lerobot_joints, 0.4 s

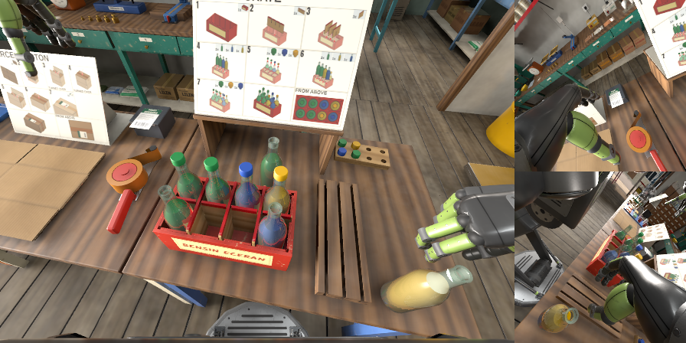R joints 121 108 -97 139 131 -87 -46, 203 -285 274, 1 2 -100, 9 100 2, 42, tips 14 18 124, 24 75 125, 6 75 125, -10 40 66, -21 39 60. L joints 106 63 -70 87 80 -91 22, 521 387 416, 0 0 -100, -100 -1 0, 96, tips 15 12 123, 21 -106 124, 4 -106 125, -13 -107 122, -28 -104 102. Torso joints 457. Base. Head 0 52. Camera 96 0 600, 62 0 -78, 0 -100 0
{"right_j1.pos": 121.4, "right_j2.pos": 108.4, "right_j3.pos": -96.5, "right_j4.pos": 139.0, "right_j5.pos": 130.5, "right_j6.pos": -86.6, "right_j7.pos": -46.4, "right_grip.pos": 44, "right_thumb_x.pos": 14.5, "right_thumb_y.pos": 18.4, "right_thumb_z.pos": 124.0, "right_index_x.pos": 23.5, "right_index_y.pos": 75.4, "right_index_z.pos": 125.3, "right_middle_x.pos": 6.2, "right_middle_y.pos": 75.4, "right_middle_z.pos": 125.0, "right_ring_x.pos": -9.8, "right_ring_y.pos": 40.3, "right_ring_z.pos": 65.9, "right_little_x.pos": -21.4, "right_little_y.pos": 38.7, "right_little_z.pos": 59.8, "left_j1.pos": 105.6, "left_j2.pos": 63.0, "left_j3.pos": -69.8, "left_j4.pos": 86.6, "left_j5.pos": 80.5, "left_j6.pos": -90.6, "left_j7.pos": 22.4, "left_grip.pos": 100, "left_thumb_x.pos": 15.1, "left_thumb_y.pos": 12.0, "left_thumb_z.pos": 123.1, "left_index_x.pos": 21.1, "left_index_y.pos": -105.6, "left_index_z.pos": 124.2, "left_middle_x.pos": 4.0, "left_middle_y.pos": -106.2, "left_middle_z.pos": 125.3, "left_ring_x.pos": -12.5, "left_ring_y.pos": -106.9, "left_ring_z.pos": 121.5, "left_little_x.pos": -28.1, "left_little_y.pos": -104.4, "left_little_z.pos": 102.2, "t1.pos": 457.3, "forward.pos": 0.0, "left.pos": 0.0, "turn_left.pos": 0.0, "pan.pos": 0.1, "tilt.pos": 51.6}

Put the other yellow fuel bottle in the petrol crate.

{"right_j1.pos": 120.8, "right_j2.pos": 117.2, "right_j3.pos": -96.7, "right_j4.pos": 135.7, "right_j5.pos": 128.0, "right_j6.pos": -93.9, "right_j7.pos": -53.4, "right_grip.pos": 44, "right_thumb_x.pos": 14.6, "right_thumb_y.pos": 18.2, "right_thumb_z.pos": 124.0, "right_index_x.pos": 23.5, "right_index_y.pos": 75.5, "right_index_z.pos": 125.3, "right_middle_x.pos": 6.2, "right_middle_y.pos": 75.4, "right_middle_z.pos": 125.0, "right_ring_x.pos": -9.8, "right_ring_y.pos": 40.3, "right_ring_z.pos": 65.9, "right_little_x.pos": -21.2, "right_little_y.pos": 38.7, "right_little_z.pos": 59.9, "left_j1.pos": 105.6, "left_j2.pos": 62.9, "left_j3.pos": -69.8, "left_j4.pos": 86.6, "left_j5.pos": 80.4, "left_j6.pos": -90.6, "left_j7.pos": 22.4, "left_grip.pos": 100, "left_thumb_x.pos": 15.1, "left_thumb_y.pos": 12.0, "left_thumb_z.pos": 123.1, "left_index_x.pos": 21.1, "left_index_y.pos": -105.6, "left_index_z.pos": 124.2, "left_middle_x.pos": 4.0, "left_middle_y.pos": -106.2, "left_middle_z.pos": 125.3, "left_ring_x.pos": -12.5, "left_ring_y.pos": -106.9, "left_ring_z.pos": 121.5, "left_little_x.pos": -28.1, "left_little_y.pos": -104.4, "left_little_z.pos": 102.2, "t1.pos": 457.2, "forward.pos": 0.1, "left.pos": 0.0, "turn_left.pos": 0.0, "pan.pos": 0.0, "tilt.pos": 51.5}
